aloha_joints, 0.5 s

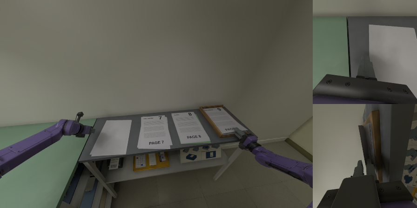R joints 74 81 55 65 -118 57 99, 542 -654 908, 100 2 -7, -7 -1 -100, 13. L joints 91 59 73 81 75 47 -3, 669 355 930, 55 -15 -82, -27 -96 0, 0. Torso joints 778. Base. Camera 137 -13 1509, 80 -12 -59, -15 -99 0
[1.593, 1.030, 1.278, 1.421, 1.312, 0.814, -0.044, 0.00, 1.287, 1.413, 0.952, 1.132, -2.052, 0.995, 1.734, 0.14, 0.778, 0.000, 0.000, 0.000]

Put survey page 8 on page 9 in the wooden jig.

[1.594, 1.031, 1.278, 1.423, 1.311, 0.814, -0.043, 0.00, 1.297, 1.504, 0.940, 1.227, -2.086, 1.016, 1.695, 0.14, 0.778, 0.000, 0.000, 0.000]
